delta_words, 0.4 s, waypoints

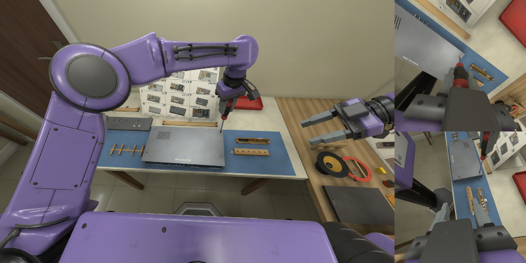R 344 331 227, -70 71 5, 7 0 100, 55. L 116 383 374, 1 100 0, 93 -1 37, 30. Base. Head 2 55. Camera 589, 0 82 57, 100 0 0

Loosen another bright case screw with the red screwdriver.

R left 1 tipaway 0 L left 2 down 2 ccw 36 close 30 B500500500
